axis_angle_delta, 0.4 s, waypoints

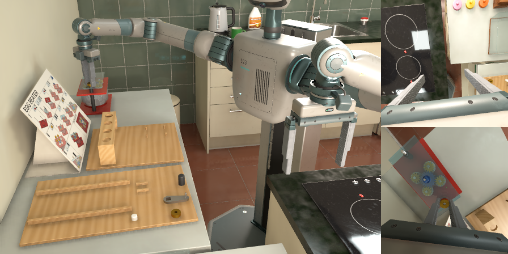R 497 -680 154, 0 0 -100, -27 96 0, 29. L 413 473 264, 0 0 -100, 91 -42 0, 128. Base. Camera 1085 889 743, -53 -72 -46, -80 60 -1

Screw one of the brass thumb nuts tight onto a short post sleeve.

right position: 0.0 0.1 0.1; rotation: 0.11 0.25 0.96 0.3; gripper: 4.4
left position: 0.0 0.0 0.0; rotation: -0.96 0.26 -0.03 0.1
base: 0.0 0.0 0.0
